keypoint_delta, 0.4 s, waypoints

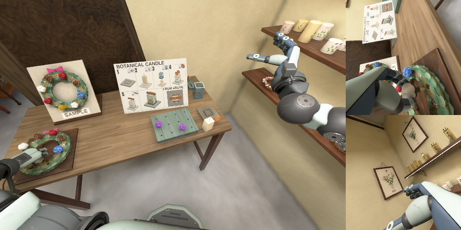R 262 176 397, -50 0 87, 80 -39 46, 81, tips 13 -10 103, 18 89 104, 3 90 105, -11 90 102. L -581 575 222, -47 84 27, -49 0 -87, 29, tips 12 -18 104, 20 -59 105, 5 -60 105, -8 -36 47. Base. Camera 674, 0 77 63, 100 0 0

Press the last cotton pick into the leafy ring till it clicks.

R500500500500500500500500500 L503504500508499513493499487t501483496i499509498m500508498r500500500 B500500500
